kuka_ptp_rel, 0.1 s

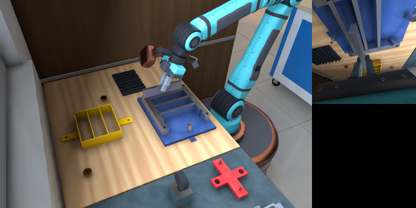R joints 12 -27 129 -6 54 11, 457 -104 134, 38 -16 -91, 36 93 -2, 12. Camera 1054 467 765, -53 -54 -66, -71 70 0

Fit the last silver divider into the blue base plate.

PTP_REL {A1 -4.08, A2 0.00, A3 0.29, A4 -1.98, A5 0.42, A6 4.90}
GRIP(0.0)
